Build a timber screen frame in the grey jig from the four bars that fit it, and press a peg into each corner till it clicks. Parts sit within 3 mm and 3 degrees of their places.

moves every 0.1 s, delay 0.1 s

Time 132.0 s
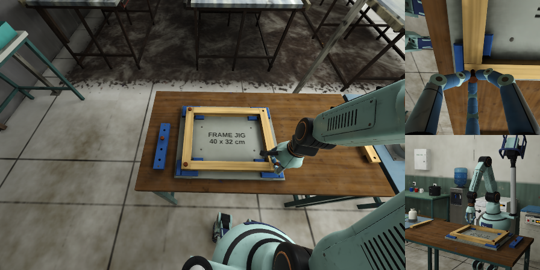C561 R575648298503600501549498587011t500488645i512508645m488507645e562509258

R501511500
R501511500
R500510500
R500510500
Ri474485482
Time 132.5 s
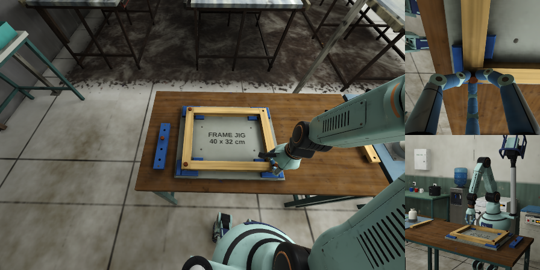C561 R575652299503600501549498587011t500488644i512508645m488507645e563510262

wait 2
R501505500t500510495i486492492m514492492
R501502500t500501500i499500500m501500500
R500502500t500498500i501501500m499501500
R500501500
R501494501499501501500
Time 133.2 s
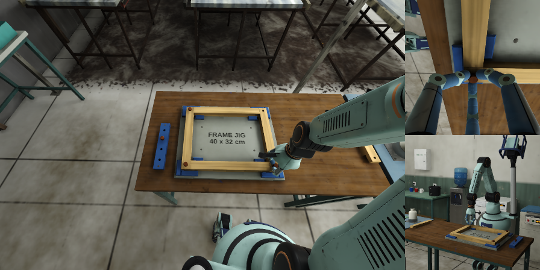C561 R575651298503600501549498587014t500486645i514509645m486508646e563510262

R501487501499500503500
R501486500499500502500
R501490500m499500500
R500495501t500498501i501500501m498501501
Rt500497502i502501501
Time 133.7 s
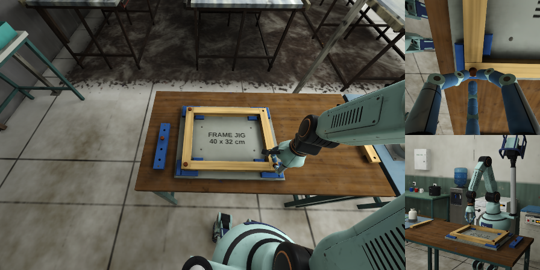C561 R576646298501600499550500587015t500485645i514509645m486508646e562508257

Rt500497502m498501501
Rt500503501i497498501m503498501
hold
Rt500505500m504497500
Rt500505500i495497500m505497499
Rt500505500i495497500m505497500
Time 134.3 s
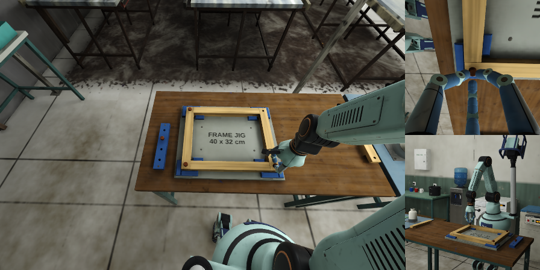C561 R576646298501600499550500587012t500487647i512507647m488507647e562508257

Rt500505500i495497500m505497500
Rt500505500i495497500m505497500
Rt500503500i497498499
Rt500507497i491494495m509495495
R500503500t500505497i493496496m507496496
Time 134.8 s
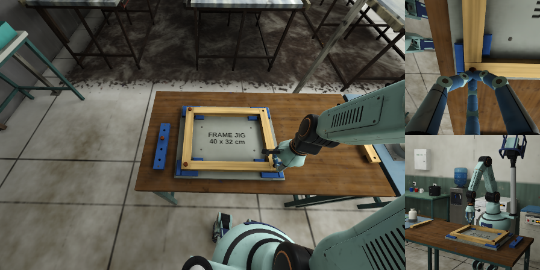C561 R576646298501600499550500587000t500492647i507505648m493504648e562508257

R500507500i494496497
R500509500
R500508499
R500509499t500505498
R500510499
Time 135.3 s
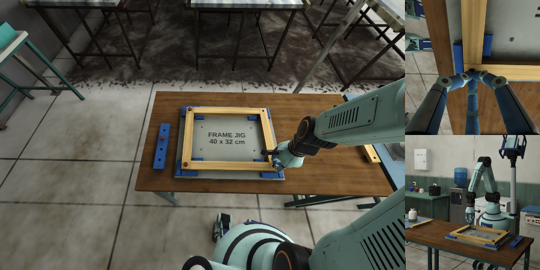C561 R576648299501600500550500587000t500493647i506504647m494503647e563509260

Rt500507497i491496496m509496496
hold
hold
R500502499t500505497i494497496m506497496
R498494501t500496499i502502499m498502499
R488486511502500500500t500486500i512507500m488507500
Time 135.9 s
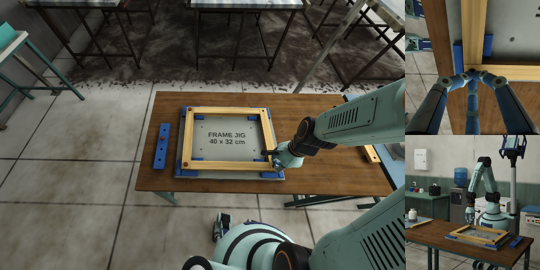C561 R576648298501600500550500587000t500493647i506504647m494504647e563509259

R475480521504500500500t500483500i515508500m485509500
R465487526504500500500
R460496528504500500500m493504500
R456500528505500501500i503502500
R454500525505499502500
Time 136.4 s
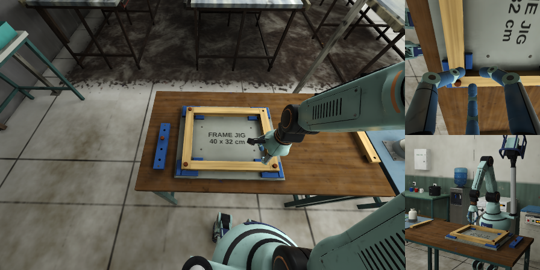C561 R562642309502600505550495586032t500476646i520512646m479512646e557508257

R452500521505499502500
R451500518505500503500
R450500509505500504500
R449500499504500504500
R449501490504500504500
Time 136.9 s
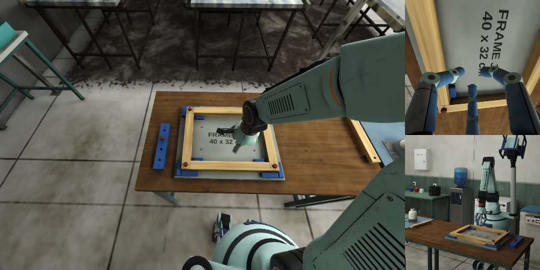C561 R536642320499599514550488586033t500475646i521512646m479512646e550510262

R449501488504499505500
R449500495504499506500
R449500505504499506500
R449501511504500506500
R449501513503500505500
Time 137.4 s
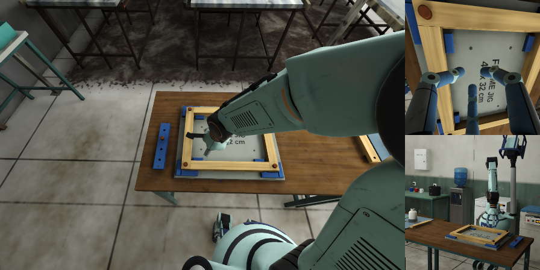C561 R509642318491597521550486585033t500475646i521512646m479512646e541511262

R450501514502499504500
R450500514500499504500
R449500515496500501500
R449500515492500497500
R448501516489499494500
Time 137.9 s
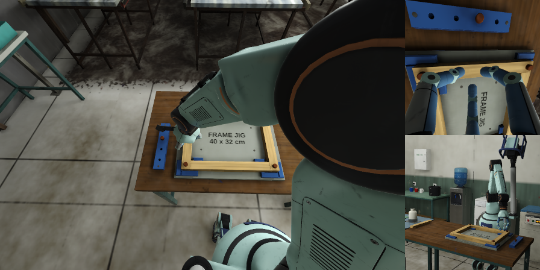C561 R482642326486597522551488585033t500475646i521512646m479512646e529517269

R450502515488499493500
R458508513489500493500
R467514510491500493500
R481516506495500496500
R493514503498500499500
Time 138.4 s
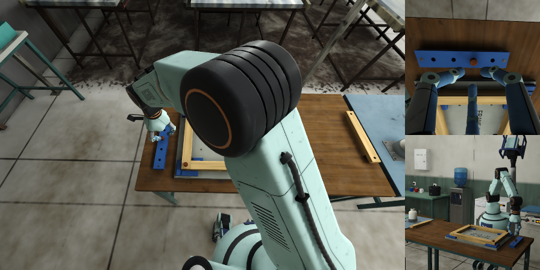C561 R458645333500600501549499587033t500475646i521512646m479512646e510535281

R499507501
R501502500
hold
R500500500
R500501500
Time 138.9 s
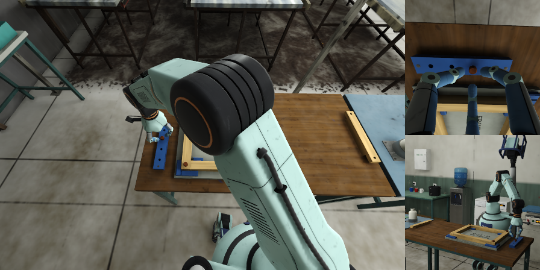C561 R456649333501600500549500587033t500475646i521512646m479512646e507539283

R500505500
R500509500
R500513500
R500515500
R500512500501500500500
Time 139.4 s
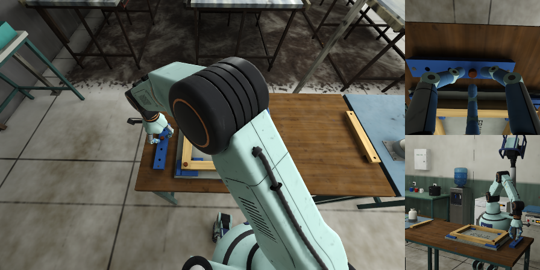C561 R456653333501600500549500587033t500475646i521512646m479512646e506540283

R500507501
hold
hold
Rt500506500i495497500m505497500
Rt500512500i490494500m510494500
Rt500512500i490494500m510494500
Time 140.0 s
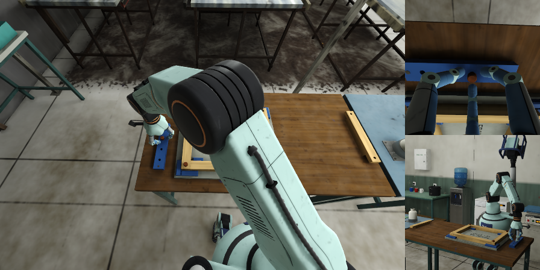C561 R456656334501600500549499587032t500476646i521512646m479512646e506542284

Rt500502499i498499499m502499499
Rt500505497i492496496m507496496
Rt500510495i487492492m513492492
Rt500512494i484491491m516491491
hold
